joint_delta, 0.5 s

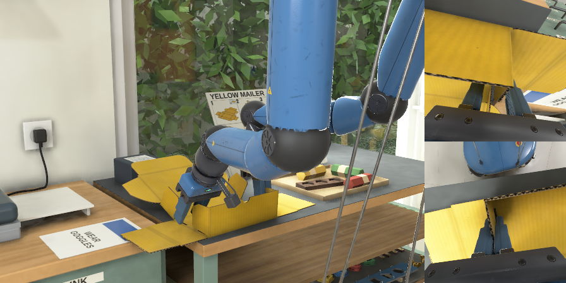R joints -15 12 75 3 -96 17, 451 -101 887, -17 1 -99, 4 100 1, 7. L joints -20 -6 91 -12 -55 22, 494 108 893, 53 -1 -85, 3 100 1, 38. Torso joints 845. Base. Camera -389 766 1283, 76 -63 -19, -64 -77 -1

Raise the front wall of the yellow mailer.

R499500495499504502499 L490482471446615548500 B500500500
